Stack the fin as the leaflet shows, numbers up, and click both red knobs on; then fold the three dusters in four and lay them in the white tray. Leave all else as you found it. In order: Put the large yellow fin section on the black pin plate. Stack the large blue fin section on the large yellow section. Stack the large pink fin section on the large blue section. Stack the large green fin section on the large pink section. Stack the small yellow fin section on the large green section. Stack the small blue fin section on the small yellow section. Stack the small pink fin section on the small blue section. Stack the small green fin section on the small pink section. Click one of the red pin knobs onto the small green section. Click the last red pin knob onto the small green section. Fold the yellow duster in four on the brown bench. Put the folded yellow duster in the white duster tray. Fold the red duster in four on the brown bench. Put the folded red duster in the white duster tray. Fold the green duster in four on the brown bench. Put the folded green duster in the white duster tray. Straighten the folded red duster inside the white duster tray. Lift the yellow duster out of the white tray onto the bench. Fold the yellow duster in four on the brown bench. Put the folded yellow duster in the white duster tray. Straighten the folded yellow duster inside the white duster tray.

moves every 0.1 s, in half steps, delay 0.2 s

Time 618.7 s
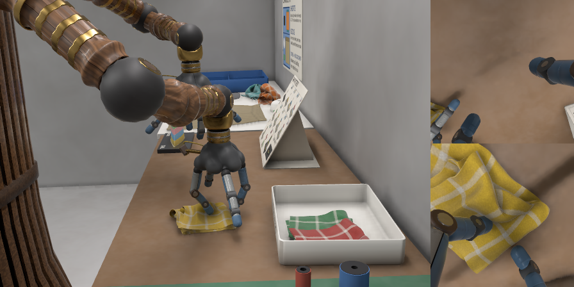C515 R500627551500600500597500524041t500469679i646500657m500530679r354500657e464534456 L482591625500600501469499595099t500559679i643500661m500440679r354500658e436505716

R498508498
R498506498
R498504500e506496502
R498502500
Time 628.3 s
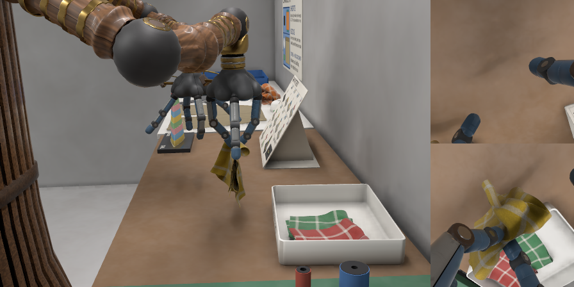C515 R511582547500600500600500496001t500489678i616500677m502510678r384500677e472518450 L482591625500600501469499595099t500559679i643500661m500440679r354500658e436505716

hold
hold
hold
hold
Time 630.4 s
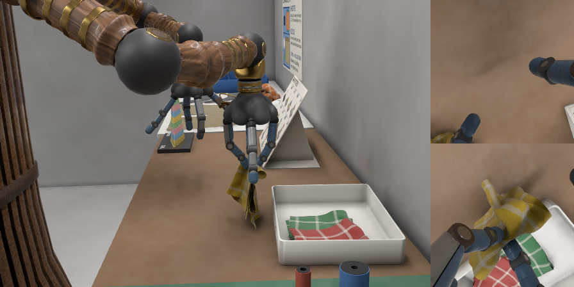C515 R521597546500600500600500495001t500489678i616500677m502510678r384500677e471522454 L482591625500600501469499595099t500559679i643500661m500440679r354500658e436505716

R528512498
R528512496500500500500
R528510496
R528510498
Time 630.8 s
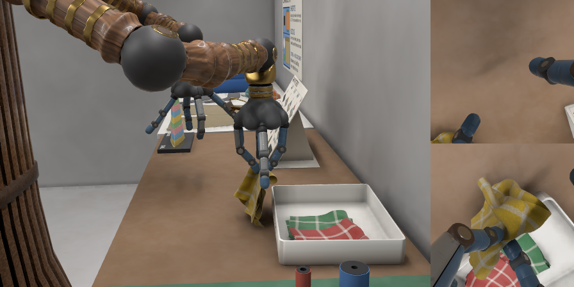C515 R528600546500600500600500495001t500489678i616500677m502510678r384500677e473521456 L482591625500600501469499595099t500559679i643500661m500440679r354500658e436505716

R528512498498500498500
R528510496
R528508498
R528508498498500500500
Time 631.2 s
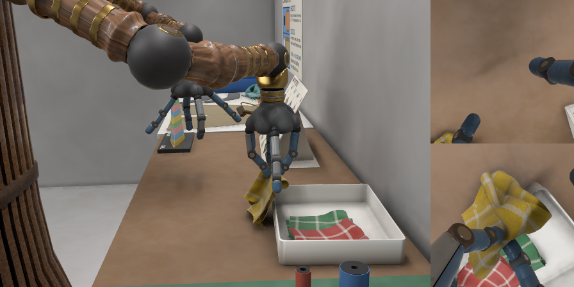C515 R535603545500600499600500495001t500489678i616500677m502510678r384500677e475521460 L482591625500600501469499595099t500559679i643500661m500440679r354500658e436505716

R528510498e516488525
R528510498498500498500
R528508496496500498500
R528508496
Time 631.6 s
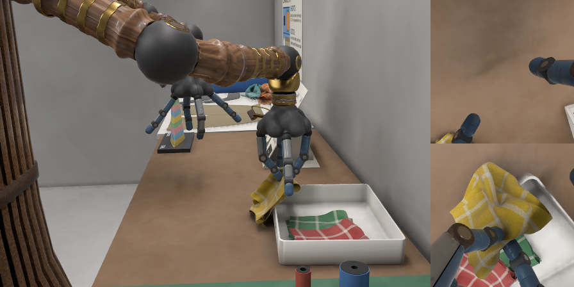C515 R542605545499600498600501495001t500489678i616500677m502510678r384500677e478519465 L482591625500600501469499595099t500559679i643500661m500440679r354500658e436505716

R528508496496500498500
R528510498496500498500
R528510498496500500500
R528512498496500500500
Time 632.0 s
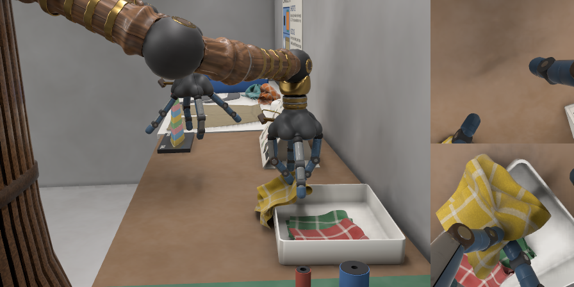C515 R549608545500600495600500495001t500489678i616500677m502510678r384500677e480518470 L482591625500600501469499595099t500559679i643500661m500440679r354500658e436505716

R528512498496500498500
R526512498494500498500
R526512498494500498500
R526514498496500498500e513490541
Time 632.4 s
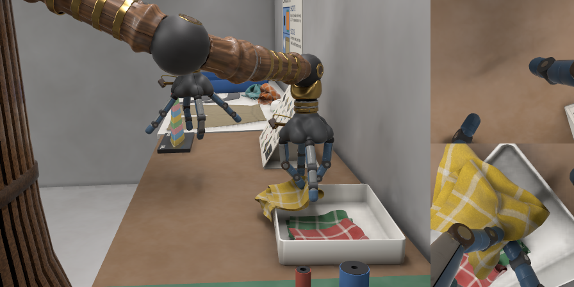C515 R556611544499600491600500495001t500489678i616500677m502510678r384500677e483517477 L482591625500600501469499595099t500559679i643500661m500440679r354500658e436505716

R526514498496500498500
R524514498496500498500
R524516498496500498500
R524518496496500498500
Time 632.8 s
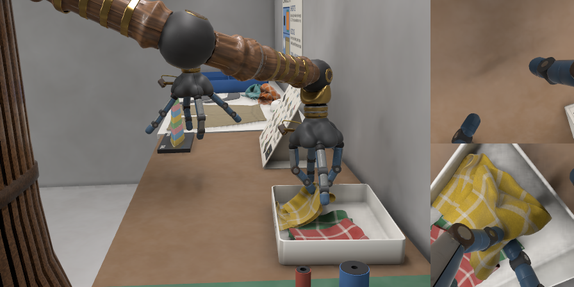C515 R562615544500599488600500495001t500489678i616500677m502510678r384500677e485515486 L482591625500600501469499595099t500559679i643500661m500440679r354500658e436505716

R522516497496498498500
R522516497
R522514497498500498500
R518514497
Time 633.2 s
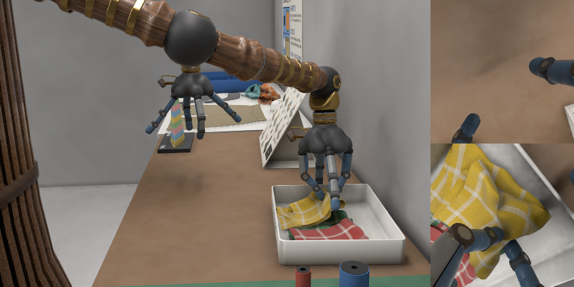C515 R568619544500599485600499496001t500489678i616500677m502510678r384500677e486515496 L482591625500600501469499595099t500559679i643500661m500440679r354500658e436505716

R516512499
R510508499
R506504498
R504502496
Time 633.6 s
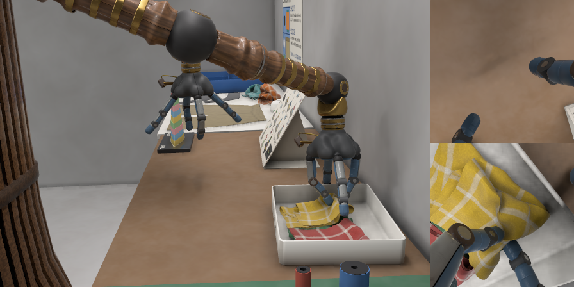C515 R573623544500599484600499496001t500489678i616500677m502510678r384500677e487515506 L482591625500600501469499595099t500559679i643500661m500440679r354500658e436505716

R500500496
hold
hold
hold
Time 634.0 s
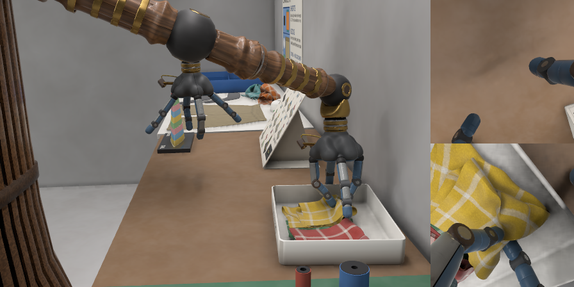C515 R574624544501599484600499496001t500489678i616500677m502510678r384500677e486515511 L482591625500600501469499595099t500559679i643500661m500440679r354500658e436505716

hold
R494496498
R492496497
hold
hold
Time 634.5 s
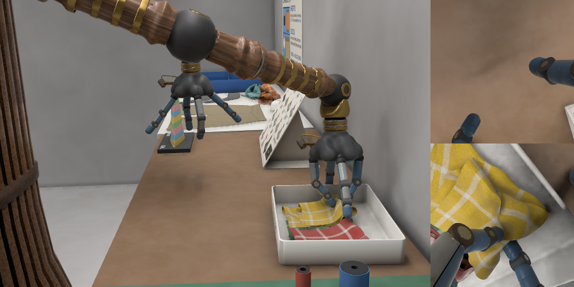C515 R574623544501599484600498496001t500489678i616500677m502510678r384500677e486515511 L482591625500600501469499595099t500559679i643500661m500440679r354500658e436505716

hold
R496494498t500518487i503500498m498472478r497500499
R498494498t500503494i514500492m498491490r486500493
R500494498t500486500i517500491m498513499r483500491
Rt500481501i522500486m498521501r479500487
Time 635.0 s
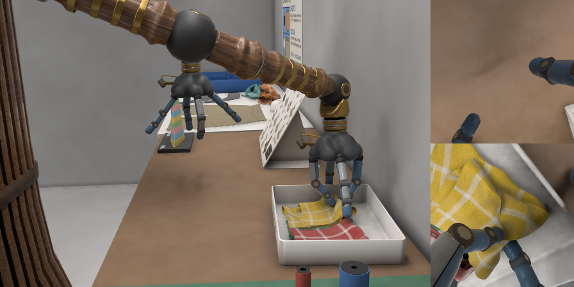C515 R574623544501599484600498496001t500489678i617500676m502510678r383500676e486515510 L482591625500600501469499595099t500559679i643500661m500440679r354500658e436505716

R498494498t500479503i518500487m498524503r484500489
R498496496t500489502i513500490m499515503r488500490
R500496496t500497501m500505501r493500494
R500494496
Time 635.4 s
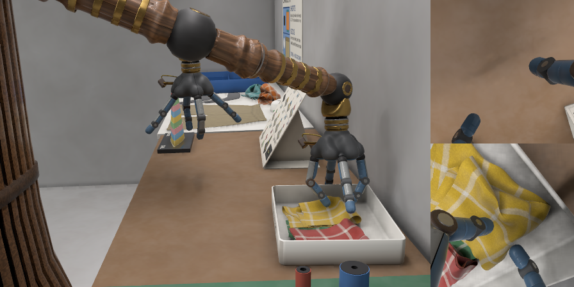C515 R575623544501599484600499496042t500469678i641500661m500530678r359500662e486514512 L482591625500600501469499595099t500559679i643500661m500440679r354500658e436505716

Rr495500496
R496494498r498500498
R498494498
R498494498r498500498
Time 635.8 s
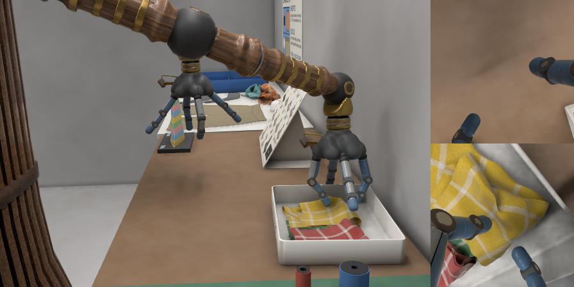C515 R576623543501599484600499496045t500468679i646500658m500532679r355500658e486514515 L482591625500600501469499595099t500559679i643500661m500440679r354500658e436505716

R496494496
R496494496
R496492496
R494490498
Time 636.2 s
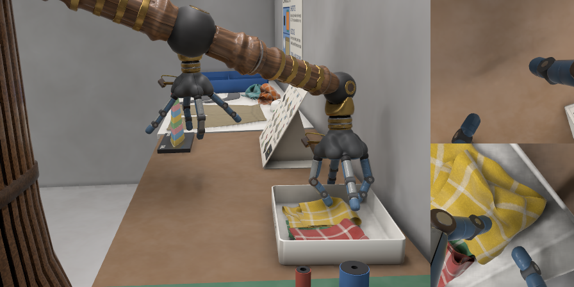C515 R577622543501599484600499496045t500468679i646500658m500532679r356500659e486513519 L482591625500600501469499595099t500559679i643500661m500440679r354500658e436505716

R492488497
R490484495
R492480495
R494478496
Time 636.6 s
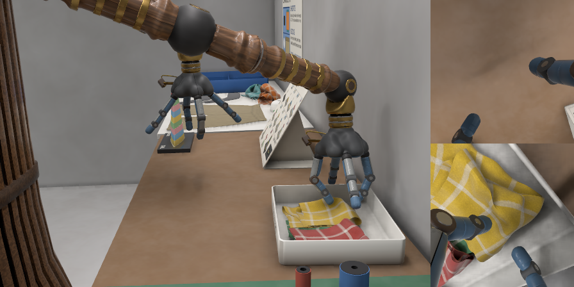C515 R578621544501599484600498496045t500468679i646500658m500532679r356500659e486512519 L482591625500600501469499595099t500559679i643500661m500440679r354500658e436505716

R494474498
R492470497
R492468495
R490470493502500500500
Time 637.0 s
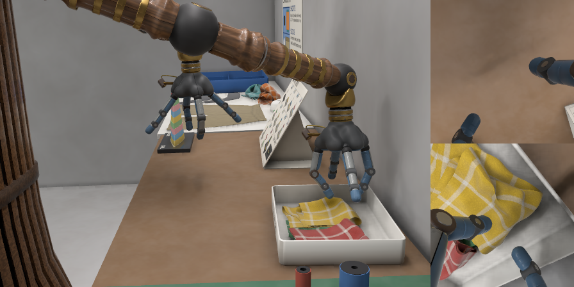C515 R578616544501599484600498496045t500468679i646500658m500532679r356500659e488511512 L482591625500600501469499595099t500559679i643500661m500440679r354500658e436505716

R491472491506500500500e506488470
R489472487506500500500
R489470487508500501500
R487472487508500503500
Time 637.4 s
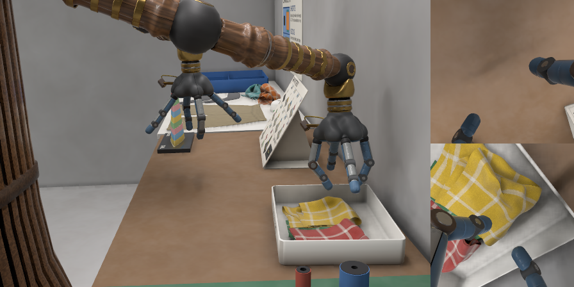C515 R577610542502599486600498496045t500468679i646500658m500532679r356500659e489510502 L482591625500600501469499595099t500559679i643500661m500440679r354500658e436505716

R487474487508500503500
R487474487508502501500
R487474487508502501500
R489476487508500503500
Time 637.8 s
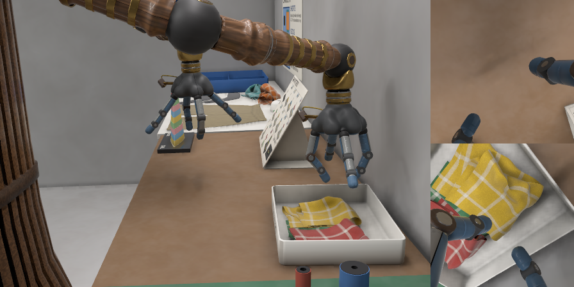C515 R574604540501600492600499496045t500468679i646500658m500532679r356500659e489509491 L482591625500600501469499595099t500559679i643500661m500440679r354500658e436505716

R489478489508500503500
R491480491506500500500
R491484491504500500500
R493488491504500500500
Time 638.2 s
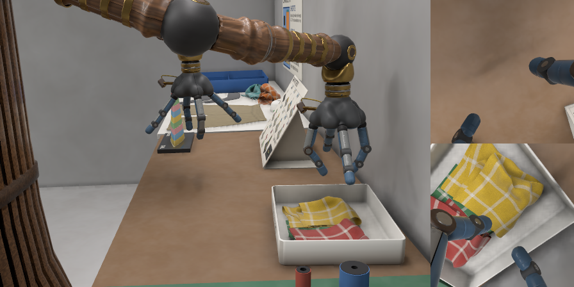C515 R572599538501600497600499495045t500468679i646500658m500532679r356500659e487509482 L482591625500600501469499595099t500559679i643500661m500440679r354500658e436505716

R494492496
R496494496502500502500
hold
hold
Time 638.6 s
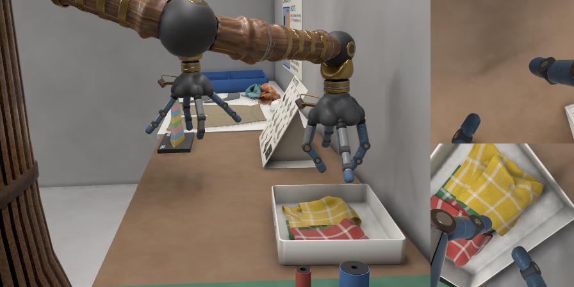C515 R571597538500600500600500495045t500468679i646500658m500532679r356500659e487509478 L482591625500600501469499595099t500559679i643500661m500440679r354500658e436505716

hold
R496498498
hold
R498500498
R498502500500498498500
R498506502500496498500
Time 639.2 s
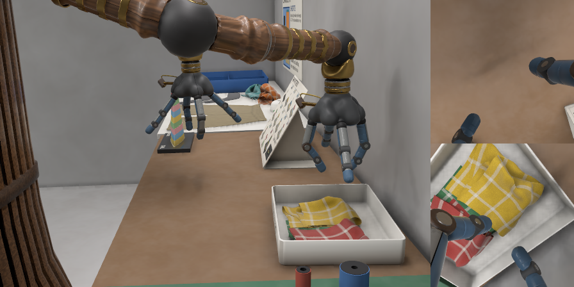C515 R571597537500600500600500495045t500468679i646500658m500532679r356500659e487509478 L482591625500600501469499595099t500559679i643500661m500440679r354500658e436505716

R500508504498494500500e507494520
R502512506498492500500e508494527
R501514508498490498500
R501516508498488498500
